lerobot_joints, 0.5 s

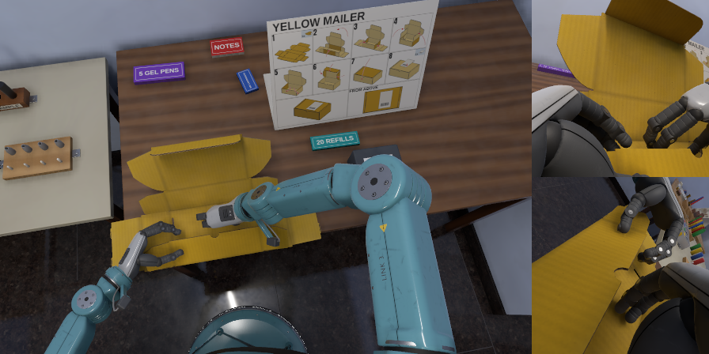R joints 90 16 -137 88 23 -3 42, 447 -29 798, 25 1 -97, 0 100 2, 61, tips 15 10 124, 21 87 125, 4 86 125. L joints -1 30 -27 92 120 -21 -39, 400 94 819, 9 -89 -45, -98 1 -21, 34, tips 19 -21 125, 21 -70 126, 4 -70 125. Torso joints 349. Base. Camera 209 -88 1736, 33 -7 -94, -17 -99 1
{"right_j1.pos": 89.8, "right_j2.pos": 16.4, "right_j3.pos": -136.9, "right_j4.pos": 88.0, "right_j5.pos": 23.3, "right_j6.pos": -3.3, "right_j7.pos": 42.0, "right_grip.pos": 64, "right_thumb_x.pos": 15.2, "right_thumb_y.pos": 10.1, "right_thumb_z.pos": 123.8, "right_index_x.pos": 20.8, "right_index_y.pos": 86.5, "right_index_z.pos": 124.7, "right_middle_x.pos": 3.7, "right_middle_y.pos": 86.3, "right_middle_z.pos": 124.8, "left_j1.pos": -1.3, "left_j2.pos": 29.6, "left_j3.pos": -27.3, "left_j4.pos": 92.5, "left_j5.pos": 120.0, "left_j6.pos": -20.7, "left_j7.pos": -38.6, "left_grip.pos": 35, "left_thumb_x.pos": 19.5, "left_thumb_y.pos": -21.3, "left_thumb_z.pos": 124.8, "left_index_x.pos": 20.8, "left_index_y.pos": -70.2, "left_index_z.pos": 125.8, "left_middle_x.pos": 4.3, "left_middle_y.pos": -70.2, "left_middle_z.pos": 125.5, "t1.pos": 348.6, "forward.pos": 0.0, "left.pos": 0.0, "turn_left.pos": 0.0}

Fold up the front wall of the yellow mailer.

{"right_j1.pos": 88.2, "right_j2.pos": 16.1, "right_j3.pos": -136.8, "right_j4.pos": 86.3, "right_j5.pos": 22.8, "right_j6.pos": -2.8, "right_j7.pos": 41.6, "right_grip.pos": 69, "right_thumb_x.pos": 17.5, "right_thumb_y.pos": 7.8, "right_thumb_z.pos": 125.2, "right_index_x.pos": 23.1, "right_index_y.pos": 92.4, "right_index_z.pos": 125.7, "right_middle_x.pos": 3.7, "right_middle_y.pos": 85.7, "right_middle_z.pos": 124.8, "left_j1.pos": -6.8, "left_j2.pos": 35.0, "left_j3.pos": -27.0, "left_j4.pos": 103.7, "left_j5.pos": 117.4, "left_j6.pos": -16.0, "left_j7.pos": -34.2, "left_grip.pos": 49, "left_thumb_x.pos": -2.9, "left_thumb_y.pos": -14.2, "left_thumb_z.pos": 122.0, "left_index_x.pos": 20.8, "left_index_y.pos": -75.4, "left_index_z.pos": 125.8, "left_middle_x.pos": 4.3, "left_middle_y.pos": -75.5, "left_middle_z.pos": 125.5, "t1.pos": 347.9, "forward.pos": 0.0, "left.pos": 0.0, "turn_left.pos": 0.0}
